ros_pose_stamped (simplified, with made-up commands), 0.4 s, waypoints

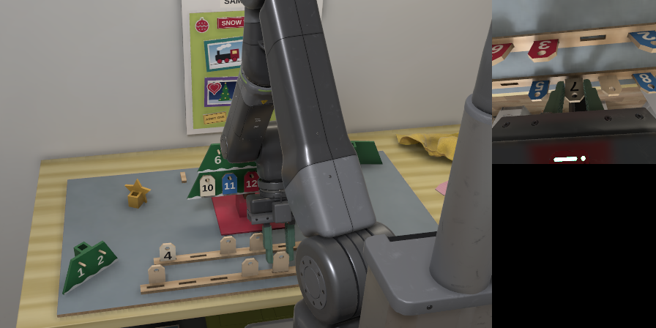R 361 16 47, -36 0 -93, 1 -100 0, 30. Base. Camera -545 274 838, 83 -17 -53, -19 -98 1
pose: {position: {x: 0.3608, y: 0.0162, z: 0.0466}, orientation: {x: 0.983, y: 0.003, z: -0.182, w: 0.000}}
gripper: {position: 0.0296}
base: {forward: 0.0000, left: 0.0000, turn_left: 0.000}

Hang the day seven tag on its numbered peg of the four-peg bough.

pose: {position: {x: 0.3716, y: 0.0188, z: 0.0779}, orientation: {x: 0.959, y: 0.222, z: -0.176, w: 0.034}}
gripper: {position: 0.0004}
